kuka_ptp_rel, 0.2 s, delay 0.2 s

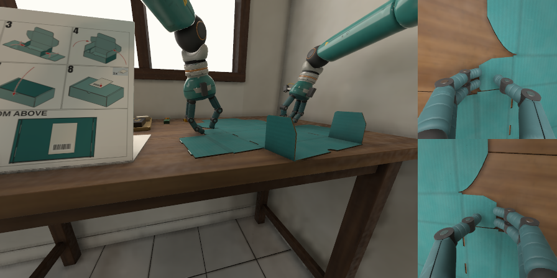R joints 117 84 -104 52 -49 72 -111, 617 -504 23, 17 25 -95, 13 -96 -23, 21, tips 0 -19 146, 12 18 147, -12 19 147. L joints 150 13 -129 63 -36 45 -31, 590 -154 23, 20 -21 -96, 3 -97 22, 21, tips 0 19 145, 12 -18 146, -12 -19 147. Torso joints 335. Base. Head -18 16. Camera 177 -28 103, 91 -30 -27, -31 -95 0

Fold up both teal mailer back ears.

R: PTP_REL {A1 0.09, A2 0.08, A3 0.00, A4 0.33, A5 -0.11, A6 -0.10, A7 0.25}
R: GRIP(21.4)
L: PTP_REL {A1 -0.04, A2 -0.12, A3 0.05, A4 -0.23, A5 0.02, A6 0.13, A7 -0.01}
L: GRIP(21.4)
